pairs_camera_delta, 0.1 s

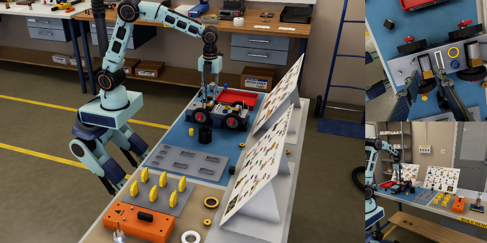R 126 -124 1567, 3 86 51, 93 16 -33, 32. Base. Camera 848, -3 -86 -51

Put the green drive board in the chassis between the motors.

position x=-3 y=-27 z=+14 rotation rx=+0.1 ry=-0.1 rz=+0.2 grip=-3
